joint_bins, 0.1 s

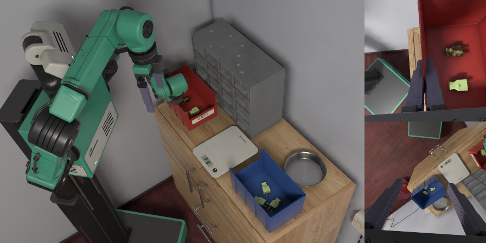R joints 151 10 -95 80 149 -106 76, 331 28 579, 0 0 -100, 0 100 0, 80. L joints 50 96 -95 139 58 -89 7, 205 399 126, -33 37 -87, 71 70 3, 3. Torso joints 868. Camera 685 -655 1356, -26 59 -76, 96 23 -14

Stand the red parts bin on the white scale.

128 128 128 128 128 128 128 255 130 122 130 126 131 124 130 0 128
